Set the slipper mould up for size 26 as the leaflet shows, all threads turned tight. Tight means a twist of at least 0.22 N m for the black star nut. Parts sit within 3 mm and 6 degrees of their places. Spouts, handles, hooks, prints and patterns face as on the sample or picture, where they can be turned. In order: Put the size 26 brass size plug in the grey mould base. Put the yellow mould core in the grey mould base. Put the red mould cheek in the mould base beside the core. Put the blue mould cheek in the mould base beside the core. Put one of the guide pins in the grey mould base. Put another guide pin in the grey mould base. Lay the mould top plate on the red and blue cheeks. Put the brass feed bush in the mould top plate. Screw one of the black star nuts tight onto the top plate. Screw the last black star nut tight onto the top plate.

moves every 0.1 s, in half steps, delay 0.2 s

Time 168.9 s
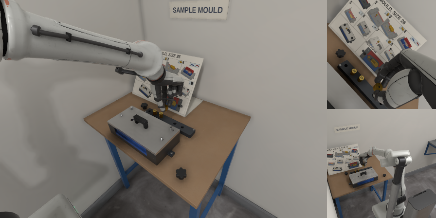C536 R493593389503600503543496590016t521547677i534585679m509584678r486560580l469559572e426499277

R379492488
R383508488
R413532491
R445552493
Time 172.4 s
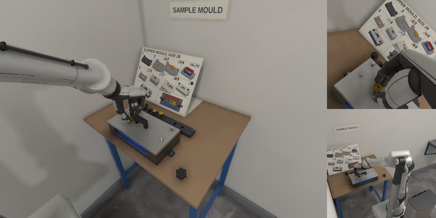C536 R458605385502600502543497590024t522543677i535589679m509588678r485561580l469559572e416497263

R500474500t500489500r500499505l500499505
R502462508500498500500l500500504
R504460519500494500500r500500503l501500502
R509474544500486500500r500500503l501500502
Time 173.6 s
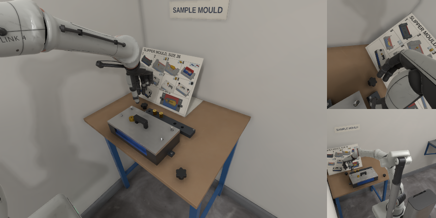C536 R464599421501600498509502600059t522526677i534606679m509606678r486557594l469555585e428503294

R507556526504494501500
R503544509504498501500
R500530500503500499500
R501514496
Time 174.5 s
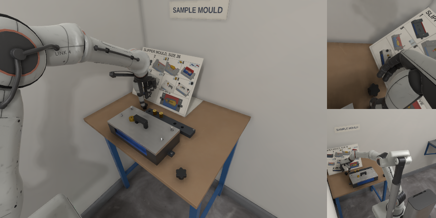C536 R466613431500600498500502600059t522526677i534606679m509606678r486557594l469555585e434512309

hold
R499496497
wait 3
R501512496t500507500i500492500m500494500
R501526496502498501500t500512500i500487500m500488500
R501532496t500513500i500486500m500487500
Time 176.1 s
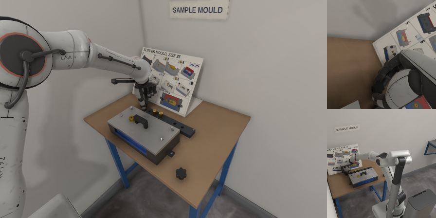C536 R465621431500600499499501600029t521539677i534589679m509589678r486557593l469555585e435513311

Rt502506499m500499500r500500496
Ri499494498r500501496l501501497
Rr500501496l500501497
R501488498
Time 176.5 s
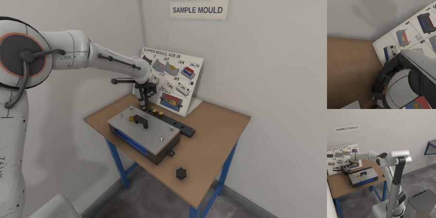C536 R465621431500600499499501600027t521540677i534589679m509588677r486557587l470557579e435513311

R499476497r500501496l500501497
R499458494
R497446491
R490430482r499502498l500500499
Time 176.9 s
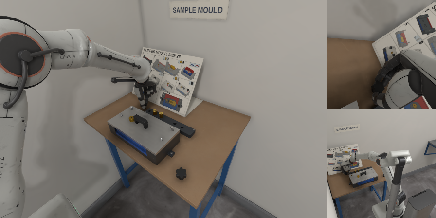C536 R466620431500600499499501600027t521540677i534589678m509588677r486558584l470558576e435513311

R483422467500498500500
R472422448500496500500
R461434432497496501500t502508498r500501499l500501499
R453450419497496501500t502509498i499493498m500499500
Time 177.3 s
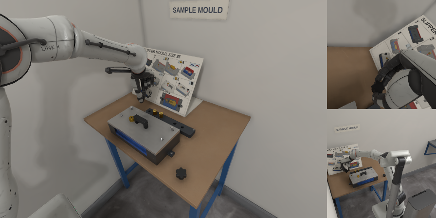C536 R463605427500600500498500600027t521540677i534589678m509588677r486560580l469559573e432508303

R448464408497494501500
R449478407497494501500m500498499
R451490411497494501500
R460506426
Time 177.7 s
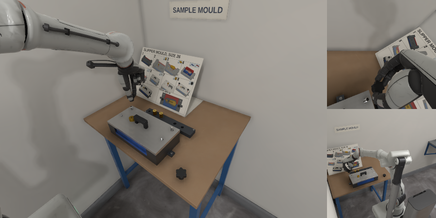C536 R454594411501600500495500600027t521541676i534590678m509588677r486561580l469560573e424500285

R468516443496496502500
R483522467
R494522487
R501516496499500502500
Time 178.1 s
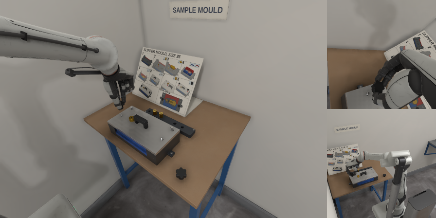C536 R444594395501600500492500600027t522541676i534589678m509588677r486561580l468560572e418497270

hold
R501498498
hold
R501500498
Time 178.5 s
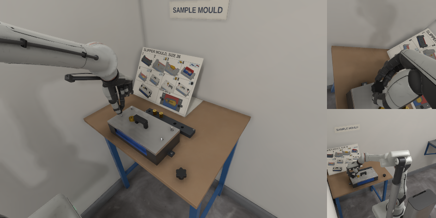C536 R444597394500600499492501600027t522541676i534589678m509588677r486561580l468560572e418497270

R503506499
R506510502502500501500
R504512501
R503512499502500501500
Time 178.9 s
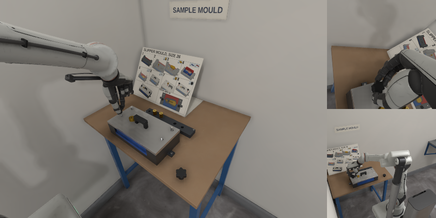C536 R444598394500600499492501600027t522541676i534589678m509588677r486561580l468560572e419497271

R501512498
R499510497
R499506497
hold
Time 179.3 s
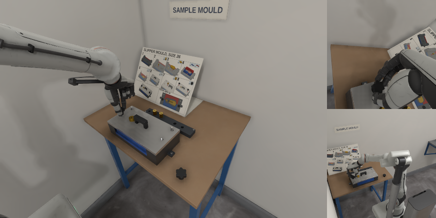C536 R444601394499600500492500600027t522541676i534589678m509588677r486561580l468560572e419498272

hold
hold
Rt501509498m500499500
R501500498
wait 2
R499502497t501505499i499496499m500499500
R501502496t499500500i500499500m500500499
R500502493t500499500i500501500m500501500
R500502488t500498500i500501500m500502500
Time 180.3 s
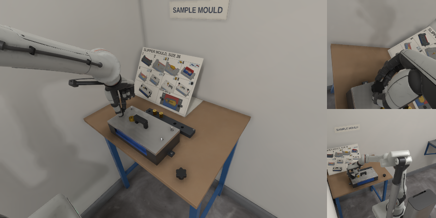C536 R444602394499600500492500600027t522540676i534589678m509588677r486561580l468560572e419498272

R498502484498500499500t500497500i500502499m500502500
R501502484t500497500i500501499m500502500
R516504487498500499500t500493500i499507499m500508500r500500504l501497503
R533502490498500499500t500495500m500508500r500499506l500498504
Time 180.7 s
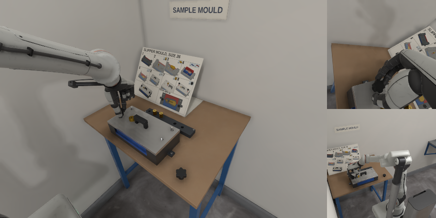C536 R444602393499600500492500600032t521539676i534594679m509591677r486561580l468560572e419498271

R543500485t500497500i498502499m500507500r500498504l501497508
R540498476m500502500r500496506l501499505
R526498464i499495498m500499500r500498505
R509498458i499494498r500498505l501500502
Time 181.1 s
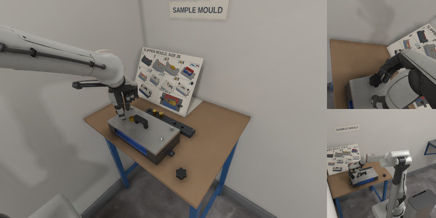C536 R449602391500600499492501600049t521533676i534605679m509600678r486560584l469557576e419498271

R490498457i499493499r500500503l500500502
R471498464i500493499r500500503l500500502
R455500478i501494500l500500502
R446502491i503500501r500501502l501500502
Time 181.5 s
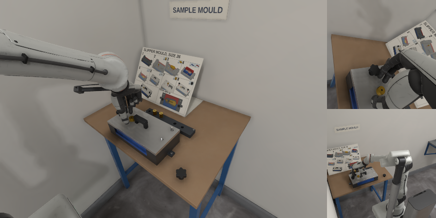C536 R453602383501600500493500600048t521533676i531603677m509600678r486556591l469556582e417497266

R447504497i503507502
R447506497i503510503m501502501r500500501l501499501
R445508507i502508502m502509503
R454510523i501503501m502514505
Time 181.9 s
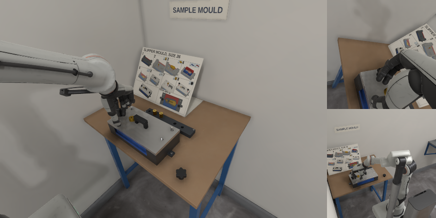C536 R445601380501600501494499600039t521533677i533594676m507592675r486557593l470556584e414497259

R473512535i499500500m502517506
R493510541m501518506
R514504540m500513504
R529498533
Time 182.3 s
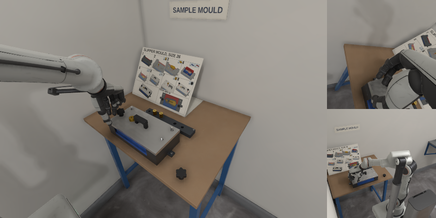C536 R435602384501600500492500600045t521533676i534601678m510597677r486557594l470555585e415497260

R541496517m499501500
R544498505m499493498
R547498502m499492497
R547498502i500499500m500493498
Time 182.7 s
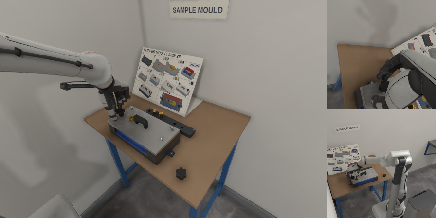C536 R441603391501600499492501600051t521533676i533600678m510609681r486557594l470555585e418497269

R543498490i500496499m500497499
R537498476
R524500463i500493499
R507500457
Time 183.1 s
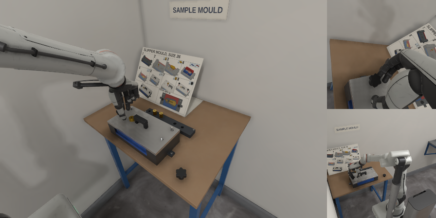C536 R450602391500600499492501600049t521533676i534604679m509601678r486557594l470555585e420498271

R487500458i499493499
R469500463i500494499
R455500478i501497499
R449502490i502503500
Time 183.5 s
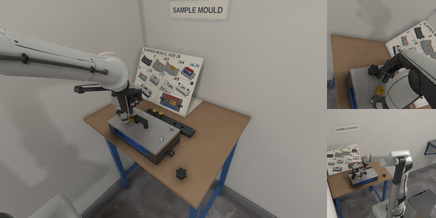C536 R453602383501600500493500600046t521533676i532599678m509600678r486557594l470555585e417497266

R447502497i502507501
R446506495i502510502
R446508505i501507502m502509503
R454510520i500503501m502513505
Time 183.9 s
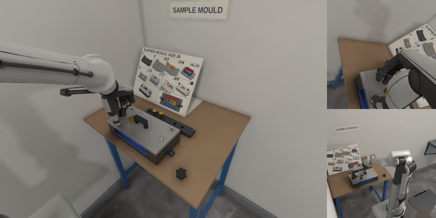C536 R446602380501600501493499600040t521533677i533592676m507595676r486557594l470555585e414497259

R473510535m502516506
R491510542m501518506
R514506540i500499500m500515504
R529500533
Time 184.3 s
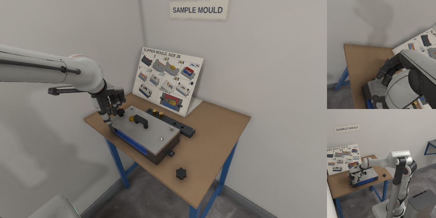C536 R435602384501600500492500600044t521533676i534601678m510595676r486557594l470555585e415497260

R538498518m499501500
R543498504m499494498
R545496501m499492498
R547498502m500493498
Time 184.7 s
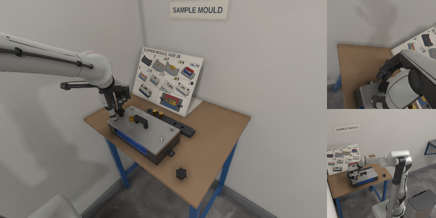C536 R441603391500600499492501600050t521533676i534600678m510609680r486557594l470555585e418497269

R544500491i499497499m500496499
R537500476i498495499
R522498462i498494499
R507498457i499493499
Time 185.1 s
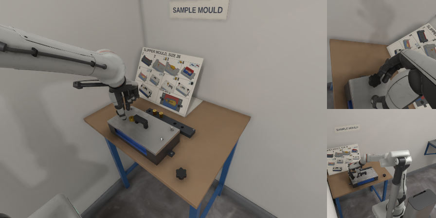C536 R450602391500600499492501600049t521533676i535604679m509601678r486557594l470555585e420498272

R487500458i500493499
R471500464i501494499
R455500478
R449502490i502503501
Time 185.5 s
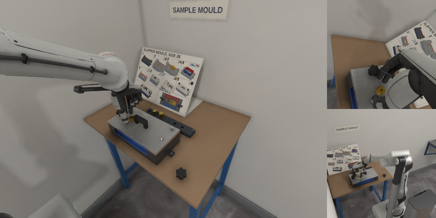C536 R453602383501600500493500600045t521533676i532598678m509600678r486557594l470555585e417497266

R448504495i502507502
R447504497i502509502m501503501
R448506507i501506501m502509503
R455508521i500502500m502513504
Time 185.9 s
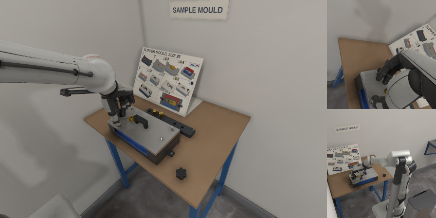C536 R445601380501600501493499600040t521533677i533595677m508593675r486557594l470555585e414497259

R473510535m502515505
R490508541m501517506
R513504539m500514504
R529500533
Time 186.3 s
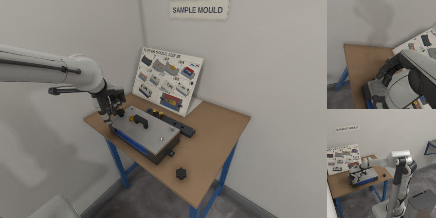C536 R436601383501600500492500600042t521533676i534600678m509592675r486557594l470555585e415497260

R540498516m499502500
R540498505m499495499
R525498498m499492498
Ri499499500m499492498
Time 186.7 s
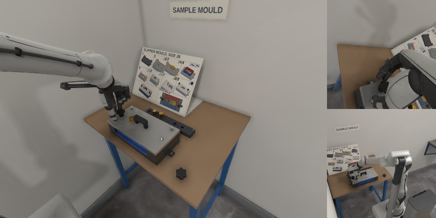C536 R441603391500600499492501600050t521533676i534600678m510609680r486557594l470555585e418497269

hold
Ri499497499m500495499
R504500498i499496499
R519500500
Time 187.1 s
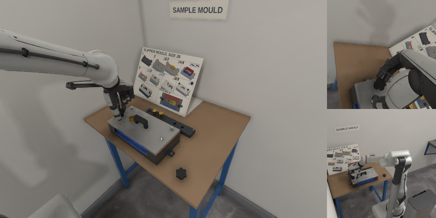C536 R444602391500600499492501600049t521533676i534602678m509603679r486557594l470555585e418497269

R536498500m500496498
R543498490i499495499m500499499
R540498476i499493499m500501500
R524500463m500502501
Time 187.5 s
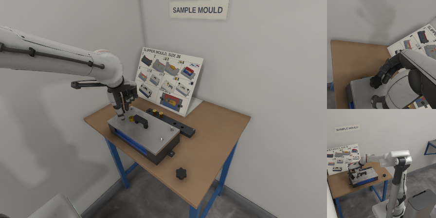C536 R449602391500600499492501600047t521533676i534604678m509598677r486557594l470555585e419498271

R507500457i500492499m500502501
R487500458
R471500464
R456500476
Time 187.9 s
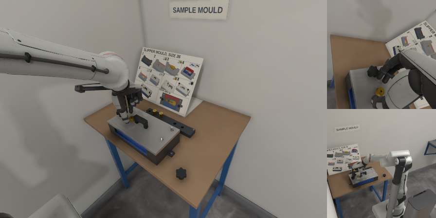C536 R453602384501600500492500600045t521533677i533598678m509600678r486557594l470555585e418497268

R449502490i501504501
R450502496i502507502
R447502497i502508502
R438506503i501506501m502509503
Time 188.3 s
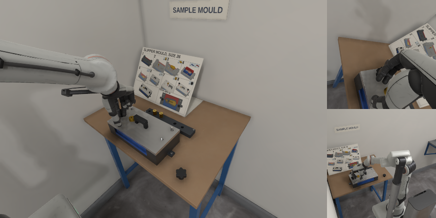C536 R447602380501600500493500600040t521533677i533592676m508597677r486557594l470555585e415497261

R438508514i500502500m502512504
R459508533m502513504
R485504548m501509503
R512500551m500499500
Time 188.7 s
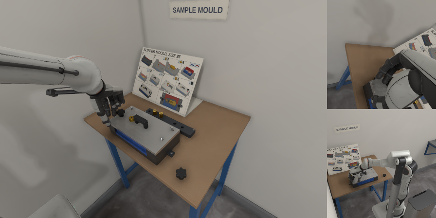C536 R435602381501600500493500600045t521533677i534600678m509597677r486557594l470555585e414497258

R533498545m499496499
R548500529
R552502515
R536502504
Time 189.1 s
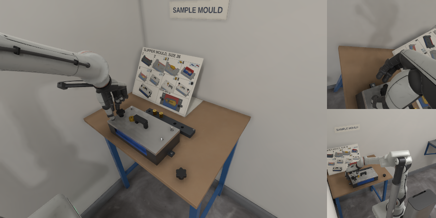C536 R438603393501600499492502600047t521533676i534600678m509601678r486557594l470555585e418497269

hold
hold
hold
Rt500502500i499497500m500496500
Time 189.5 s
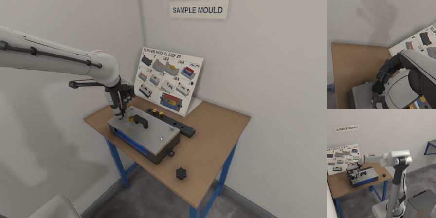C536 R444603394500600499492501600046t521533676i534600678m509601678r486557594l470555585e419498273

Rt500508500i499491500m500491500
Rt500511500i500487500m500487500
Rt500511500i500487500m500487500
Rt500503500i500499499m500498499
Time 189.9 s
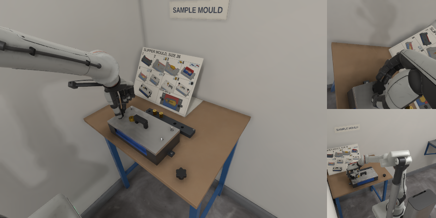C536 R444603394500600499492501600040t521535677i533596678m509596678r486557594l470555585e419498272

Rt501510497i499495498m500496497r500501498l500501498
Rt502522493i498490496m499491495r500500496l501500496
Rt503529490i497484495m499485494r500500496l501501496
R498498499500502500500m499486494r500500496l501501496
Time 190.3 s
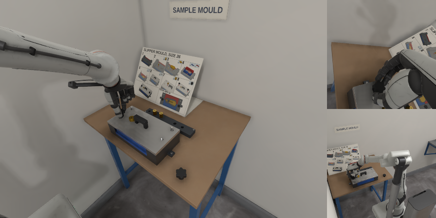C536 R444603394501600499492501600029t521541677i534591678m509591678r486557593l470555584e419498272

R498498499500514500500t503529490i497482495m500485494r500500496l501501496
R501498498500528500500r500500496
R499498497500534500500r499501496l500501497
R499498497499536497500r499501496l500501497
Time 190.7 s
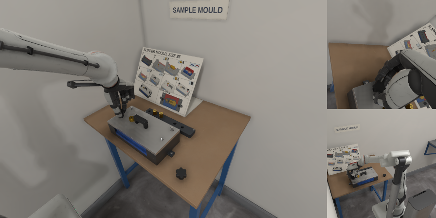C536 R444603394500600499499501600025t520542676i533589678m509589678r486557587l471557578e419498272

R498498499499536497500
R498498499501536498500t505530490r500501497l500501497
R499498497500536500500
R499498497498536499500
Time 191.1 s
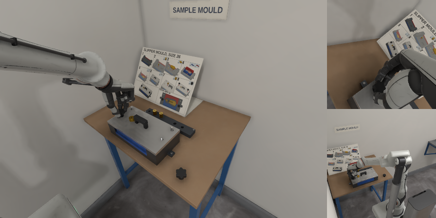C536 R444603394500600499523501597025t520542676i534589678m509589678r486557583l470558575e418497269

R498498499498540499500t506530490r499502498l500501499
R498498499499546497500
R498498499499550497500
R500498500499554497500t506530490m499486494r500502499
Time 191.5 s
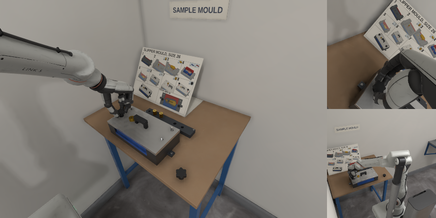C536 R444603394500600499553501584025t519542676i534589678m509589678r486559580l469559572e417497269

R500498500499556497500
R500498500499556497500
R500498500498554499500
R500496500498554499500
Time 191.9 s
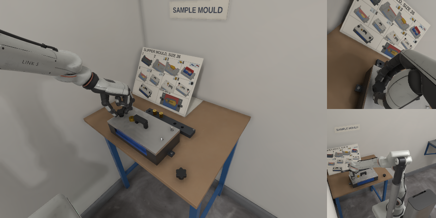C536 R444603394500600500583500556025t520542676i534589678m508588678r486561579l469560572e417498275

R501496498498556499500
R500498500498556499500
R503496499498556499500
R501496498498554499500t509530490i497483494m500487495
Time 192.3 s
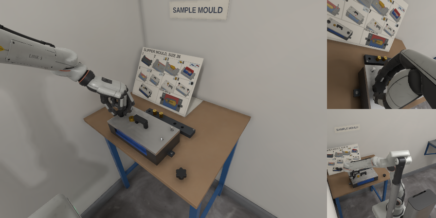C536 R444603394501600500598499518025t519542676i534589678m508588678r486561579l469560572e415500286

R501496498498554499500
R503496499500556500500
R503496499500558500500
R503496499500556500500
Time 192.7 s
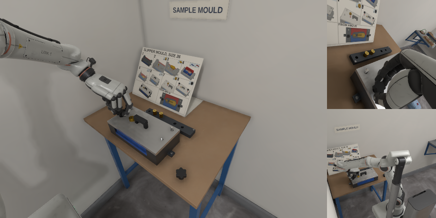C536 R443603394501600499597499477025t518542676i534588678m509588678r486561579l469560572e414504298

R503496499500556500500
R503496499500556500500t511531490
R503496499500558500500
R503496499500558500500
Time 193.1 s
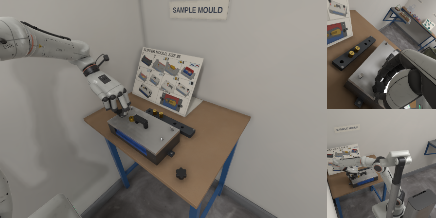C536 R443603394501600500580499440025t517542676i534588678m509588678r486561579l469560572e415510309

R503496499499556502500t514530490
R503496499499558502500
R501496498500544500500t517530490
R501496498502522501500
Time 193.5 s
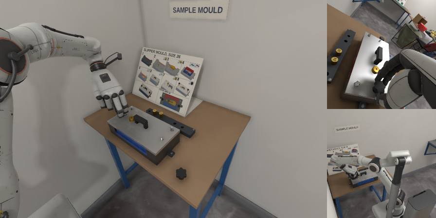C536 R443603394501600499549498413024t514543676i534588678m509588678r486561579l469560572e417516319

R499498497500488500500t520530490m499486494
hold
Rt520531489i496483494
hold
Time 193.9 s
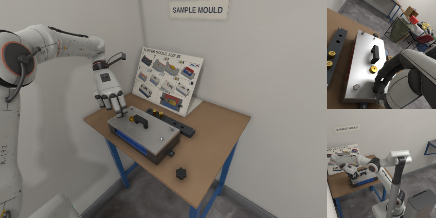C536 R443604394502600498544498410024t515543676i534588678m508588678r486561579l469560572e419518322

hold
Rt510516496i498491497m500493497
R504500498t500499500i501500500m500499500
R502498497i500501500m500501500
Rt501499500i500502500m500502500
R501498498t502499500i499502500m500502500
R501496498t502498500i500503500m500503500
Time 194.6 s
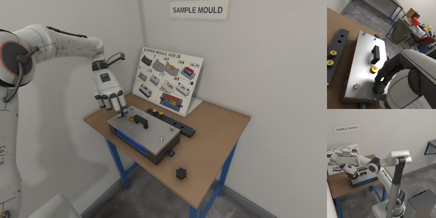C536 R443603394502600499544498410027t514541676i535589678m508589678r486561579l469560572e418518321

Rt504492500i500508500m500509500r500498505l501498504
R499492497t506486500i500513500m500514500l500498504
R499482497t505487501i499513500m500513500r500497509l501497508
R502470497t503494501r500499506l500499505
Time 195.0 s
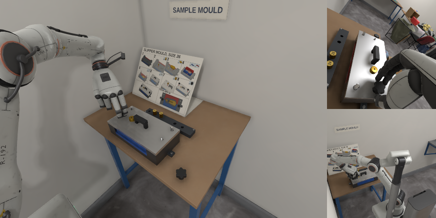C536 R444603394502600499543498410036t516537676i534594678m508594678r486560581l469559573e419518321

R504456493502496501500i500503500r500500505l500500504
R509452487502490501500m501501500r500500503l500500502
R521464471500480500500r500500503l501500502
R535484458497468501500r500500503l501500502
